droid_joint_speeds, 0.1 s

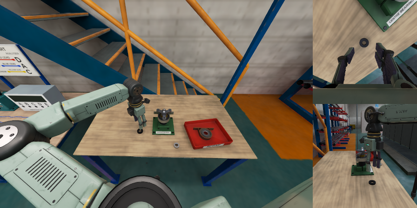R joints -53 100 86 121 79 88 -1, 633 -61 99, -1 0 -100, -92 -39 1, 58. Torso joints 591. Base. Camera 234 -28 602, 69 -25 -68, -34 -94 0

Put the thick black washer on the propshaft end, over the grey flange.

[-0.03, -0.10, 0.19, 0.04, 0.19, -0.12, 0.01, 0.52, 0.000, 0.000, 0.000, 0.00]
